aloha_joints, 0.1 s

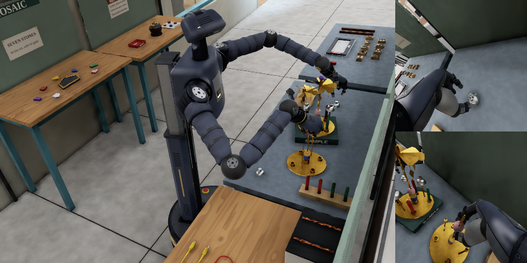R joints 54 45 -47 115 59 -73 52, 535 -112 186, -7 37 -93, 98 20 0, 20, tips 15 27 124, 24 62 126, 6 63 125, -10 42 56, -22 42 51. L joints 90 50 -108 74 59 -54 70, 676 401 80, 0 0 -100, -87 -49 0, 23, tips 15 -21 125, 15 -73 126, 7 -44 74, -10 -41 66, -21 -40 59. Torso joints 724. Base. Camera 503 -1385 1103, -28 76 -58, 96 27 -11
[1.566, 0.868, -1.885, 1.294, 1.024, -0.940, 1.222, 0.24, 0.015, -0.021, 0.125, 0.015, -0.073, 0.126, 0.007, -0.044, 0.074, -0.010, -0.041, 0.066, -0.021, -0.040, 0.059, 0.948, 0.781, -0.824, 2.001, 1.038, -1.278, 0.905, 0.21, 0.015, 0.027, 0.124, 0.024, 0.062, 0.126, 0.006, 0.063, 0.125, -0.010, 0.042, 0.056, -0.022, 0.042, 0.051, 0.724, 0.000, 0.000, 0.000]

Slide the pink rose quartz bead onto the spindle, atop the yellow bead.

[1.566, 0.868, -1.885, 1.294, 1.024, -0.940, 1.222, 0.24, 0.016, -0.021, 0.125, 0.015, -0.073, 0.126, 0.007, -0.044, 0.073, -0.010, -0.041, 0.066, -0.021, -0.040, 0.059, 0.861, 0.785, -0.850, 1.989, 0.966, -1.195, 0.892, 0.06, 0.016, 0.039, 0.121, 0.023, 0.055, 0.124, 0.006, 0.058, 0.123, -0.011, 0.042, 0.056, -0.021, 0.041, 0.052, 0.724, 0.000, 0.000, 0.000]
